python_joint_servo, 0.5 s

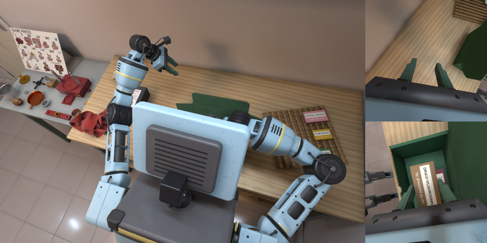R joints 130 35 -81 114 -75 77 -9, 439 -40 131, 0 40 -92, 100 -1 0, 56. L joints 129 23 -51 44 -91 101 -45, 691 215 251, 19 -52 -83, -94 -34 0, 46. Torso joints 334. Base. Camera 68 -144 1034, 40 27 -87, 30 -94 -15
right.servo_j([2.274, 0.603, -1.406, 1.994, -1.301, 1.341, -0.148])
right.gripper.move(0.056)
left.servo_j([2.247, 0.406, -0.883, 0.763, -1.590, 1.761, -0.794])
left.gripper.move(0.046)
torso.move(0.334)
base.move(0.000, 0.000, 0.000)

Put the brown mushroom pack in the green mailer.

right.servo_j([2.207, 0.610, -1.444, 2.022, -1.382, 1.293, -0.148])
right.gripper.move(0.046)
